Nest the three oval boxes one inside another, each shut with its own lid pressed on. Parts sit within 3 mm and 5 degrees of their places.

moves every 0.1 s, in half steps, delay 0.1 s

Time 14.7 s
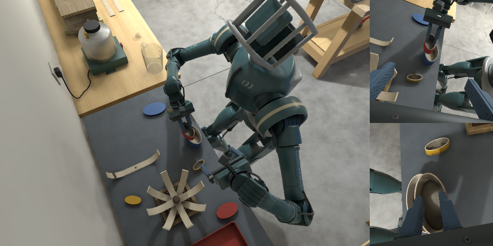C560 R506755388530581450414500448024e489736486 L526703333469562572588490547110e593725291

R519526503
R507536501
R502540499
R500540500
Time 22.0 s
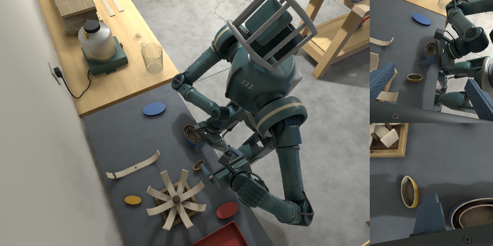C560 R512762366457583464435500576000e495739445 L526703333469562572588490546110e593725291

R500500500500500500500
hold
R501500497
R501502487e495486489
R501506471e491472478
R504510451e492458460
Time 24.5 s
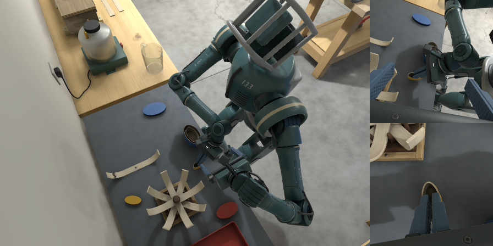C560 R513766353458583462433500574005e492725434 L526703333469562572588490547110e593725291

R498478516500476500500
R496472521500468500500
R494470526500464500500
R494468528500462500500
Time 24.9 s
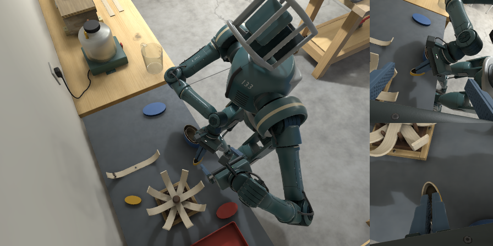C560 R513761357467583455419500558005e486721443 L526703333469562572588490547110e593725291

R498472527500464500500
R499478520500470500500
R500486515500476500500
R498486516500482500500
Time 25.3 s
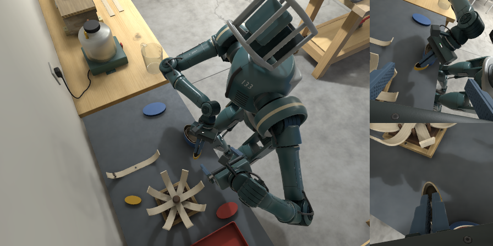C560 R512756362479583448407500537005e482717452 L526703333469562572588490547110e593725291

R496486521500486500500
R494490526500486500500
R493496531500486500500
R495500526500482500500
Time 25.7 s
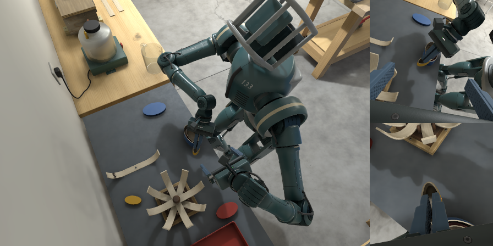C560 R511754367483583446404500529005e479716460 L526703333469562572588490547110e593725291

R497500519500476500500e492488538
R499500518500470500500e491484542
R498502522500466500500e493484546
R499504529500462500500
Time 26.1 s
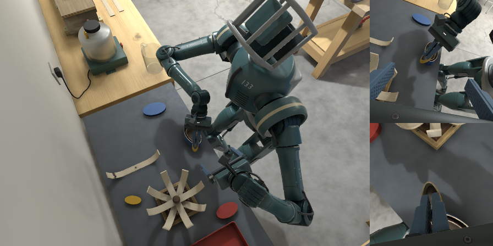C560 R511754371495583444400500509005e478713468 L526703333469562572588490547110e593725291

R498504531500460500500
R498502531500460500500
R497502534500462500500
R495502536500462500500
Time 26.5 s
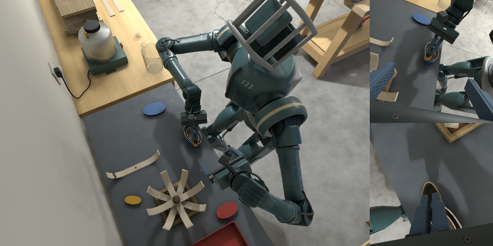C560 R510755379512583445403500478005e478711479 L526703333469562572588490547110e593725291

R495502536500462500500
R497502534500462500500
R498502531500466500500
R496502523500474500500
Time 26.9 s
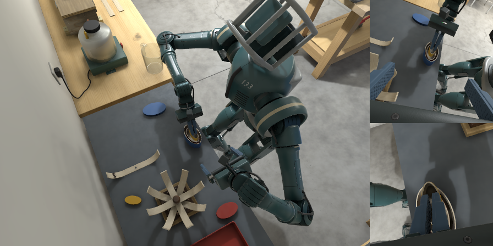C560 R509755385525582449410500456005e478710487 L526703333469562572588490547110e593725291

R498502516500482500500
R499500509
hold
hold
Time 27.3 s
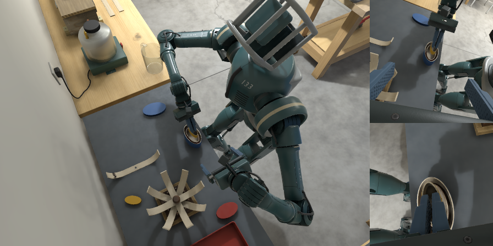C560 R509755387529582451414500449005e479710489 L526703333469562572588490547110e593725291

hold
R498512501501498502500
R497524503e501502502
R499534503500498500500
R498536501
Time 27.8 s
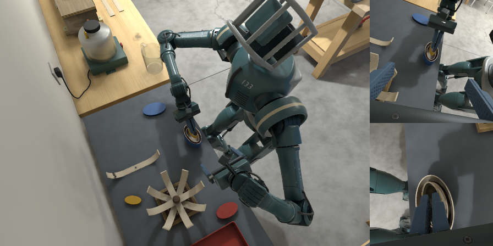C560 R509759388529583452415499448005e479711489 L526703333469562572588490547110e593725291

R500538500
R500538500
R500536500
R498532501
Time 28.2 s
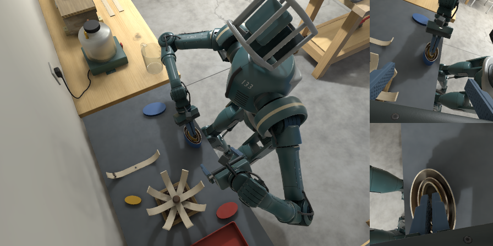C560 R509767388529583452415500448005e480715489 L526703333469562572588490547110e593725291

R498524501
R498514501
R500506500
hold
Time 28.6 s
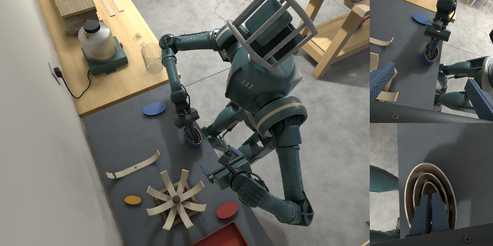C560 R509771388529583452415499448005e481717489 L526703333469562572588490547110e593725291

hold
R500500500500500500495
hold
hold
hold
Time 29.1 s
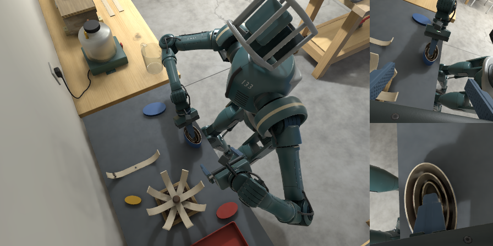C560 R509771388529583452415499448000e481717489 L526703333469562572588490547110e593725291

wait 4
R500486500 L486508497497496499460
R500470500 L469516493496490495460
R501452502 L443528489492484490460
R502446506502500499540 L423540482488478487460
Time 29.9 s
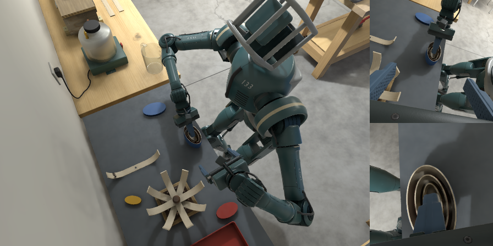C560 R509767388529583452415499448000e480714489 L521705332467564569585489551096e592722289

R501456519 L412546480487474488460
R498474538500500500500 L412548480488476487467
R495492562 L427540485489478489500
R495502584 L439536488490480491500
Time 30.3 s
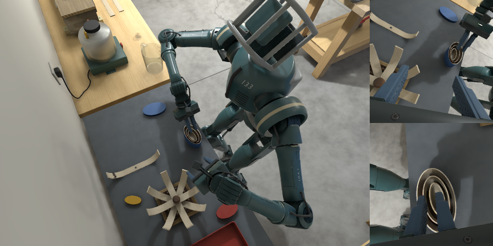C560 R509759393529583452415500448024e481710497 L504715328464573558575486565060e584718288

R496506601e543482606 L436540485489476489500
R497506609e556478611 L422552482486474486500
R495506610 L412560480485472485500
R495506610 L407562480485470485500
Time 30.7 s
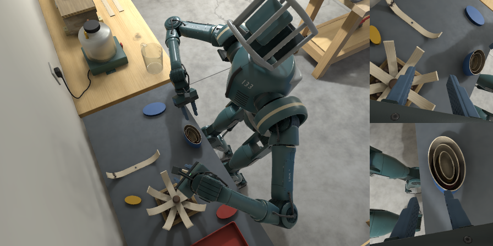C560 R508760414529583451414500448040e493707519 L489724325462581545562486578050e571721290

R495504604 L407564478486470486500
R497504594 L407564478484470487500
R496504571 L408564477483470485500
R497504546 L414558479483470485500
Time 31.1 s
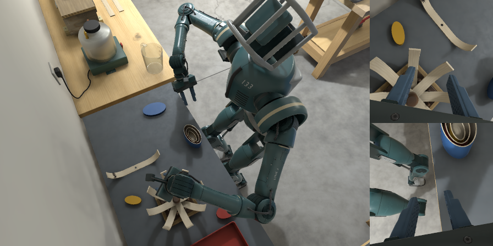C560 R507760435529582451414500448040e509703535 L470737321463589528542489590050e554722297

R498502522 L428552482486474486500
L443546487489476489500
R500500500 L445548488491480493500
L441558487491484493500
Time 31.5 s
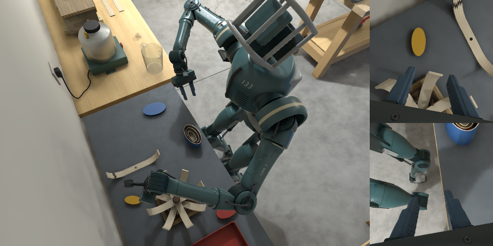C560 R507761439529583452415500448040e512702537 L454749317469594513523495597050e542722304

L438568486493486492500
L440570486493484492500
L454556488493486494500
L471538492494490496500
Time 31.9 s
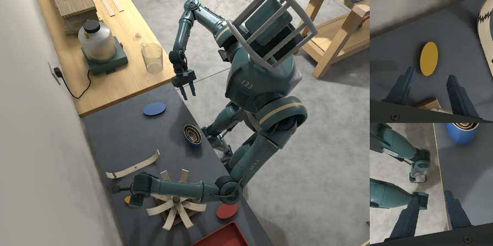C560 R507761439529583452414500448040e512702537 L443761315473596505513498599050e531721313

L486518497
hold
hold
hold
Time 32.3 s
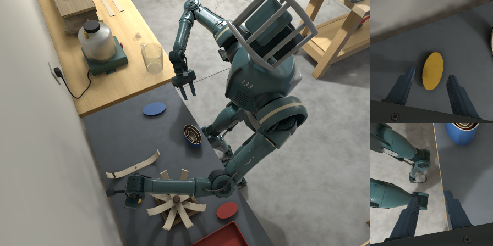C560 R507761439529583452414500448040e512702537 L441765314474597503510500599050e529720315

L494512502
L488524507
L489532509
L493532505
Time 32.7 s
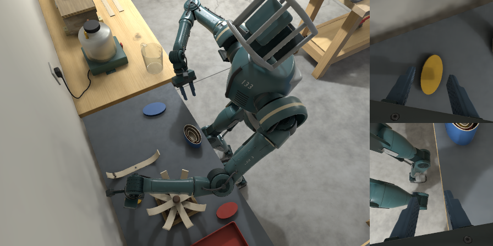C560 R506761439529583452414500448040e512702537 L439769315474597503510500599050e528721318

L498526501
L500518500
hold
hold
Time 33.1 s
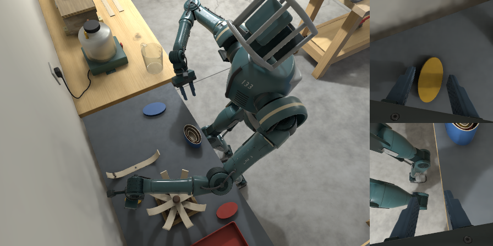C560 R507761439529583452414500448040e512702537 L439773315474597503510500599050e528722319

L500500500500500500481
L500500500
hold
hold
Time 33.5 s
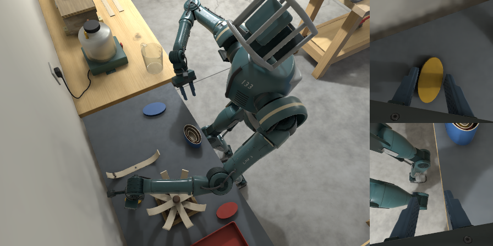C560 R507761439529583452414500448040e512702537 L439773315474597503510500599035e528722319

hold
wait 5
L500486500
L501466502
L508440510500504500500
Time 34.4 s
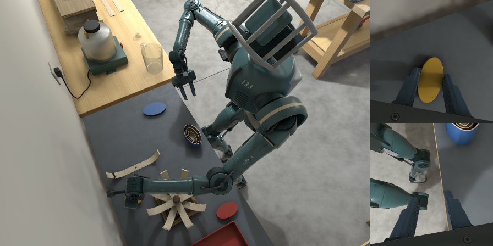C560 R507761439529583452414500448040e512702537 L439770315474597503510500599035e528721318

L516420517500508500500e510486481
L523406525500512500500e509484479
L527406530500512500500
L529424529501512497500
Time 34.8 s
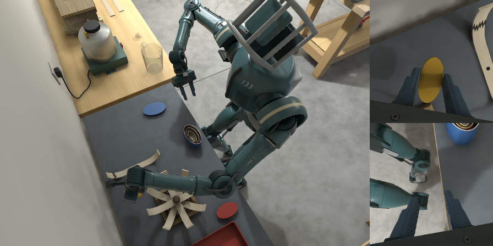C560 R507761439529583452414500448040e512702537 L444749321474596504518500598035e530718313

L530448531501512497500
L531470535502512499500
L536484539500512500500
L545494546500520500500
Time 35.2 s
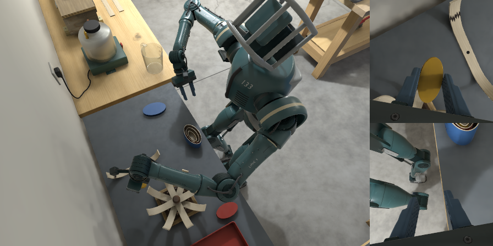C560 R507761439529583452414500448040e512702537 L451743328475597507527500596035e533718310

L554498558500528500500
L565500569502532499500
L573502578501534497500
L577508583501536497500e526512485
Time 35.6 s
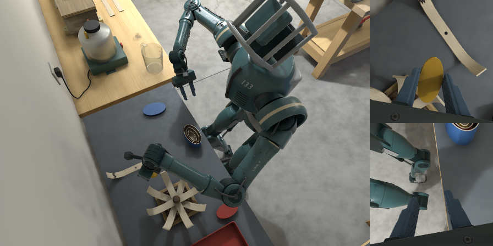C560 R507761439529583452414500448040e512702537 L465743343477597512549500587035e538722307

L577514583501536497500e524510486
L576522581502536499500
L576530581502534499500
L576536579501534497500
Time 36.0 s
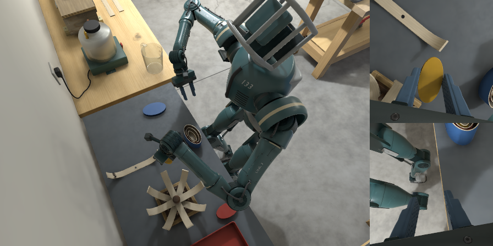C560 R507761439529583452414500448040e512702537 L481748360481597518569500572035e543725305

L575540577499534498500
L569538573500532500500
L564534567502528499500
L548526549502522499500
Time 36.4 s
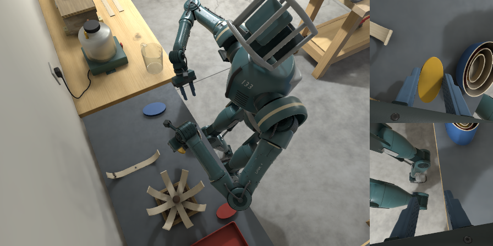C560 R507761439529583452414500448040e512702537 L494755373485597521582500557035e545731307

L530518531502514499500
L515508515
L504502505500502500500
hold
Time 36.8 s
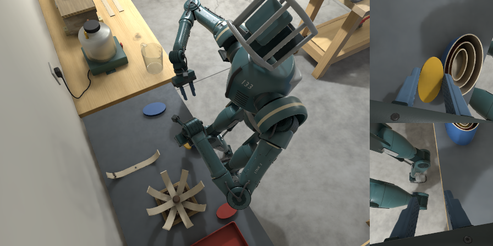C560 R507761439529583452414500448040e512702537 L498758377487597522586500552035e546733308

hold
L505500511
L514498524
L524498544
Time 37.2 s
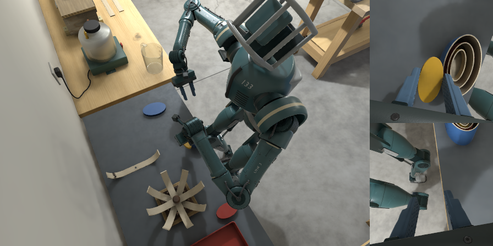C560 R507761439529583452414500448040e512702537 L499758379486597522586500552035e545733309

L531498554e473504524
L527502550500502500500e474492517
L521506537e481494512
L513514521e495504509
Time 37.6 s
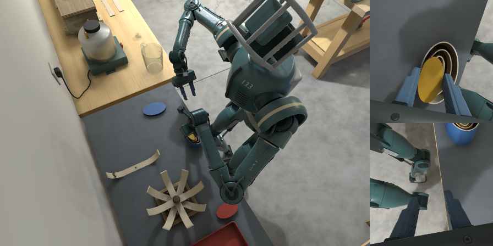C560 R507761439529583452414500448040e512702537 L505758389487597522586500551035e540733313

L506522510
L502524504
L503524501
L500520500
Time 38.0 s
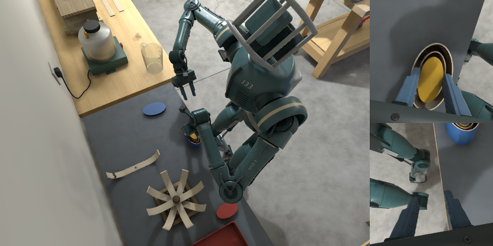C560 R507761439529583452414500448040e512702537 L505763390487597522586500551035e541735313

L499514498
L499508498
hold
hold
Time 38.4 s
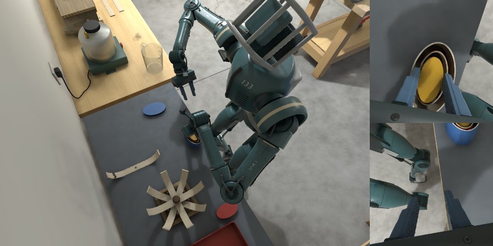C560 R507761439529583452414500448040e512702537 L505765390487597522586500551035e542736313

hold
L501500502500498500500
L499502503500494500500
hold
L500502500500498500510
L500500500500500500504
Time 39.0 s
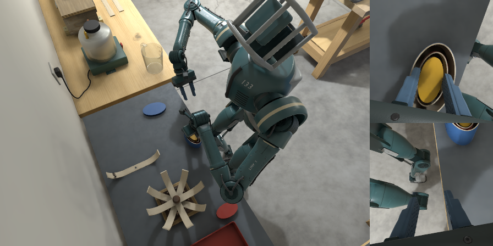C560 R507761439529583452414500448040e512702537 L505765390486597522584500553035e542736313

hold
L500500500
hold
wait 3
L500500500500500500484
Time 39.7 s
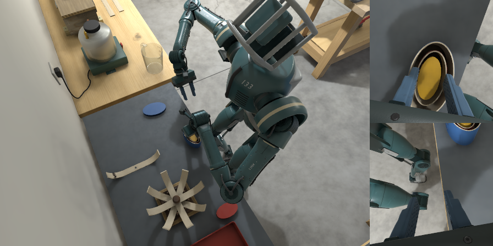C560 R507761439529583452414500448040e512702537 L505765390486597522585500553039e542736313

hold
hold
hold
L500504500500500500491
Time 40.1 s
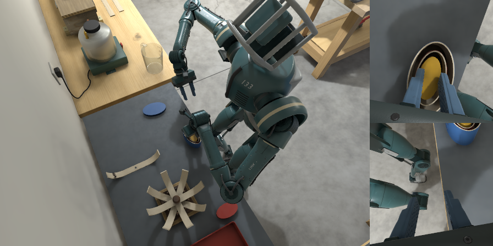C560 R507761439529583452414500448040e512702537 L505765390486597522584500553023e542736313

L500508500
L502514499
L502516499
L504516498
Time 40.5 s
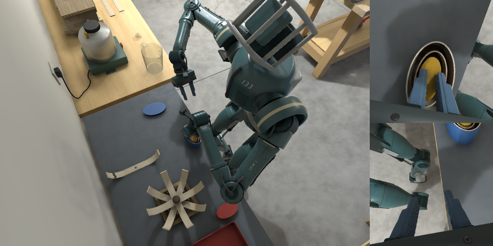C560 R507761439529583452414500448040e512702537 L505766390486596522585500553014e543737313

L504520498
hold
L503520497
hold
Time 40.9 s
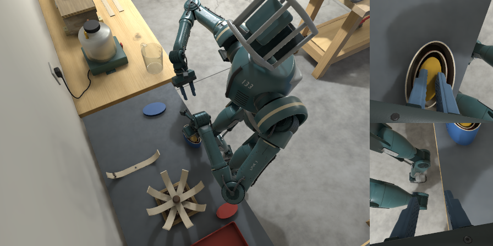C560 R507761439529583452414500448040e512702537 L505767390485596523585501553014e543737313

L504520498498500496500
hold
L502514499
L500504500
L498484501
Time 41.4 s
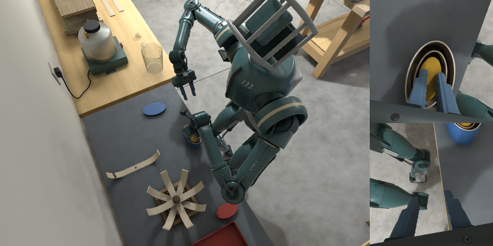C560 R507761439529583452414500448040e512702537 L505767390486597522585500553014e543737313

L498456501
L500434500500500500526
L502430499e470454495
L502440499e472448490
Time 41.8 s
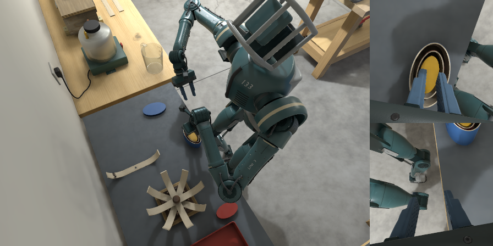C560 R507761439529583452414500448040e512702537 L506755390486597522585500553025e538731313

L501456497e480460493
L502476499
L502490499
L500498500
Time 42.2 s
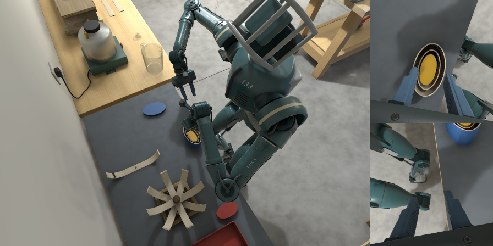C560 R507761439529583452414500448040e512702537 L506749390487597522585500553040e535726313

hold
hold
B497498500
B488492499
B476483499
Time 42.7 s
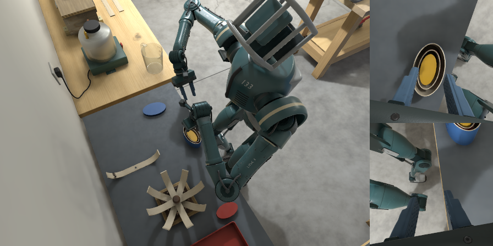C560 R507761440529583452414500448040e513702539 L506749391487597522585500553040e536726314

B466475499
B461471498
B461471498
B466475498
